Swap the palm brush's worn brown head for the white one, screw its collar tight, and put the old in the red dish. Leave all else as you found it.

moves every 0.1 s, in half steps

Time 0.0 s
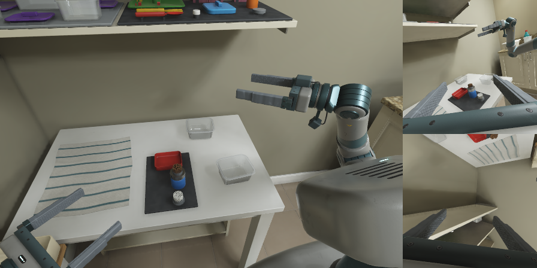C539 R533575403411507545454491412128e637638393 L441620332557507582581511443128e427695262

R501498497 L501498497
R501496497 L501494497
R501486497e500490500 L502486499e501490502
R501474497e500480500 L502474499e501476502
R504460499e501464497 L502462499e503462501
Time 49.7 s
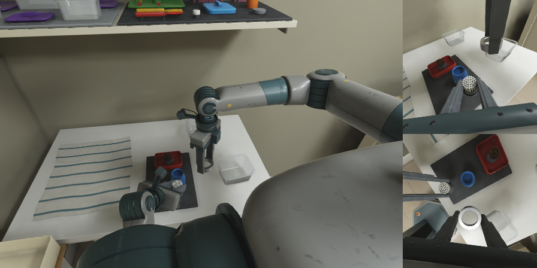C539 R506652395500600500547500588058e590576400 L482665385530562573592500462037e479664262

L501454536500530500500
L501474549500540500500
L501486553502546499500e412476591
L501494553502548499500
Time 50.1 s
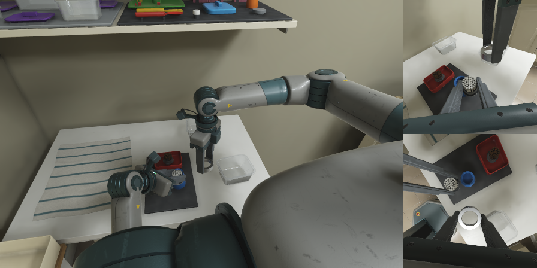C539 R506652395500600500547500588058e590576400 L482661393545562564582500442037e465662275

L499496554502548499500
L499496548500544500500
L497496544500538500500
L498500535500528500500
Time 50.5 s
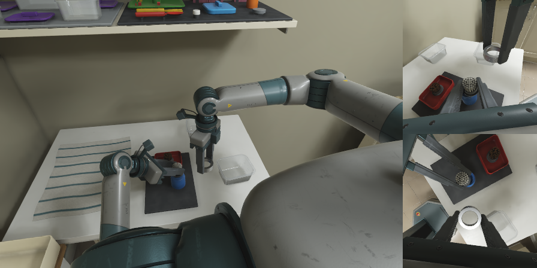C539 R506652395500600500547500588058e590576400 L482661400559562552567500425037e454656289

L499506526500520500500
L499506515
hold
hold
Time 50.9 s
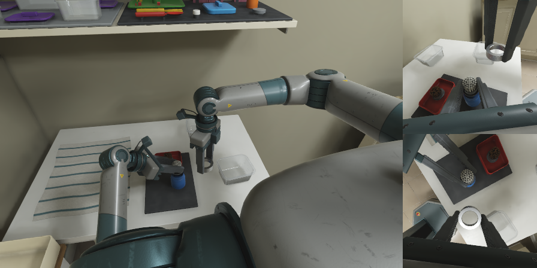C539 R506652395500600500547500588058e590576400 L481662404563561547560500420037e451654295

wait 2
L502502499
L504508499
L504512499
L504512499
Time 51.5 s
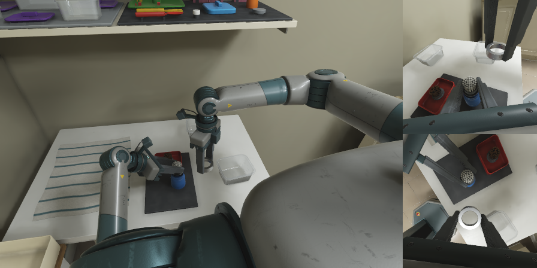C539 R506652395500600500547500588058e590576400 L481663404563562547560500420037e451654294

L502510499
L502510499
L502512499e510502503
L501512497
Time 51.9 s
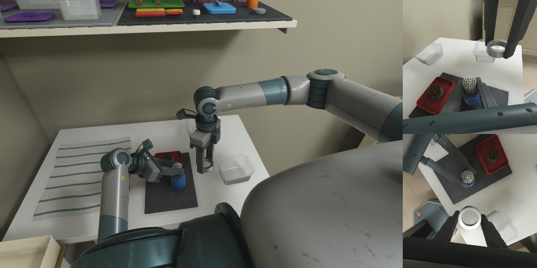C539 R506652395500600500547500588058e590576400 L481665404563561547560500420037e451654294

hold
hold
L502498499
hold
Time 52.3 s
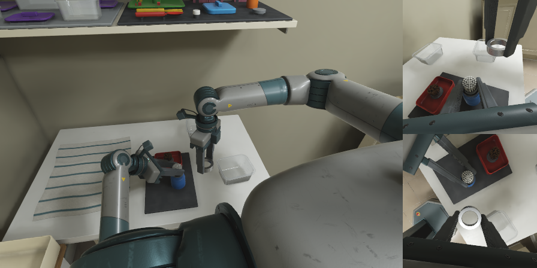C539 R506652395500600500547500588058e590576400 L481666404563561547560500420037e452655294

hold
hold
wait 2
L501498497500500500536
hold
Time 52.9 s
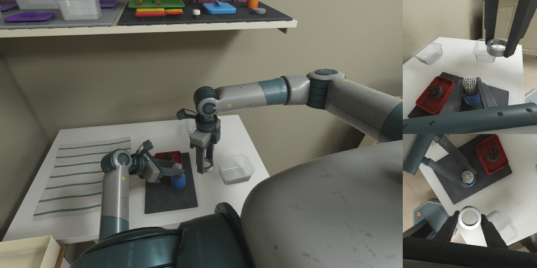C539 R506652395500600500547500588058e590576400 L481666404563562547560500420047e452655294

hold
hold
R492498501 L504504499503504497500
R474500505 L506520500505512492500
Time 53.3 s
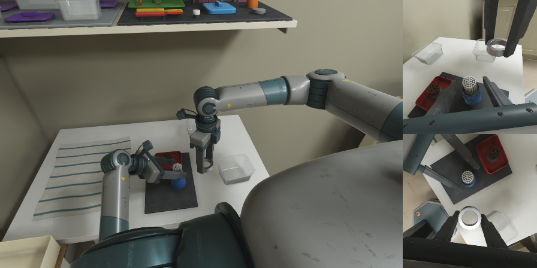C539 R506652395500600500547500588058e590576400 L481666404563561547560500420073e452655294

R449502513 L506538500509520484500
R424504520 L508552499513528478500
R407506525 L508560499514532474500
R401506527 L508560499515532473500
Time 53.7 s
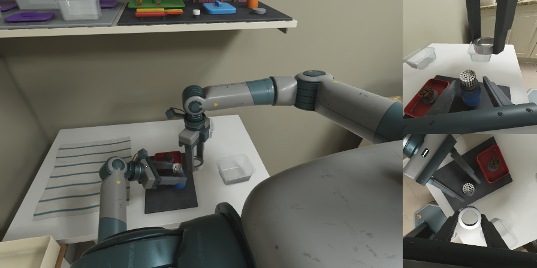C539 R495653398501600499547500588058e579576398 L482674404576551540548499412073e452654295

R409508524 L508554499512528476500
R422510521 L507542497510522481500
R445516514 L507528495507516489500
R471524507 L504512499504508494500
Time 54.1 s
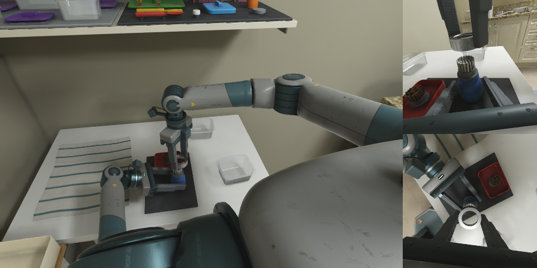C539 R481655402501600499547500588058e565577393 L483682404587538532534500406073e451652302

R488524502
hold
hold
hold
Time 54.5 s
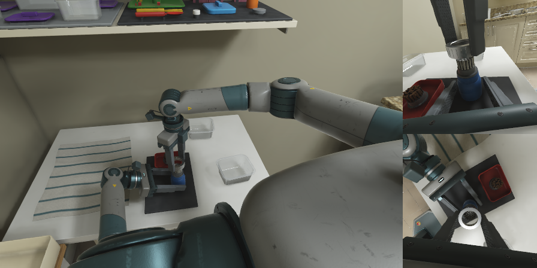C539 R480658403500600500547500588058e563579392 L483683404588537531533500406073e451651303

L501498497500500500460
R504498499 L501498497500500500460
L501498497500500500460
L501498497500500500490
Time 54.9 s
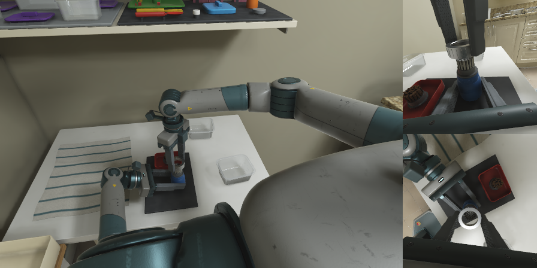C539 R479658403500600500547500588058e563579392 L483683404588537531533500406057e451651303

L502498499500500500490
L502498499500500500490
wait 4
R502514499
R502530499
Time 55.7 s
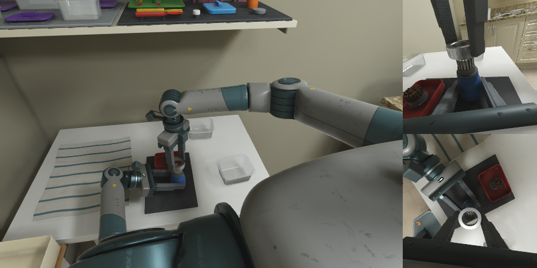C539 R480659403500600500547500588058e563579392 L483683404588537531533500406057e451651303

R501544497
R502546499
R503542497
R501534497
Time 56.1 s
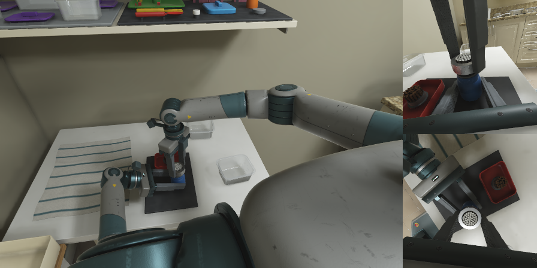C539 R480667403500600500547500588058e562583390 L483683404588537531533500406057e451651303

R501528497
R502524499
R504516499
hold
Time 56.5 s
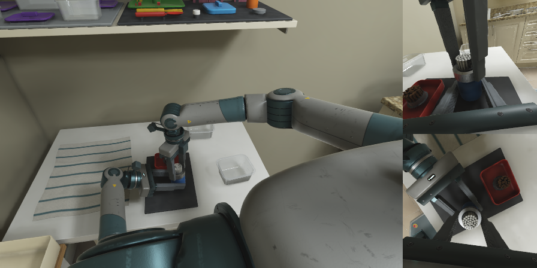C539 R479671403500600500547500588058e562586389 L483683404588537530533500406057e451651303

hold
R504500499500546500500
R504500499500590500500
R504502499500628500500
